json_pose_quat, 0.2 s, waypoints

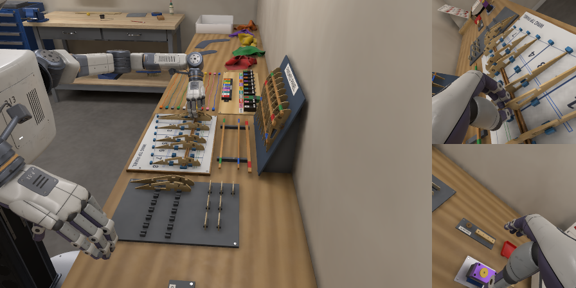R 450 -396 263, 0 -1 -100, 100 0 0, 96, tips 15 -12 123, 21 106 124, 4 106 125, -13 107 122, -28 104 102. L 520 449 50, 9 -9 -99, -1 100 -9, 0, tips 14 -40 123, 24 -53 124, 6 -53 125, -10 -43 56, -22 -42 51. Base. Camera 691 -707 646, -6 84 -54, 100 7 1
{"right": {"position": [0.450, -0.396, 0.263], "rotation": [0.004, 0.707, 0.707, -0.001], "gripper": 0.096, "thumb": [0.015, -0.012, 0.123], "index": [0.021, 0.106, 0.124], "middle": [0.004, 0.106, 0.125], "ring": [-0.013, 0.107, 0.122], "little": [-0.028, 0.104, 0.102]}, "left": {"position": [0.520, 0.449, 0.050], "rotation": [0.047, -0.009, 0.998, -0.044], "gripper": 0.000, "thumb": [0.014, -0.040, 0.123], "index": [0.024, -0.053, 0.124], "middle": [0.006, -0.053, 0.125], "ring": [-0.010, -0.043, 0.056], "little": [-0.022, -0.042, 0.051]}, "base": [0.000, 0.000, 0.000]}

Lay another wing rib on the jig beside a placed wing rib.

{"right": {"position": [0.450, -0.397, 0.263]}, "left": {"position": [0.520, 0.449, 0.047], "rotation": [0.048, -0.006, 0.998, -0.045], "thumb": [0.016, -0.050, 0.119], "index": [0.022, -0.048, 0.123], "middle": [0.005, -0.048, 0.122], "little": [-0.021, -0.041, 0.052]}}
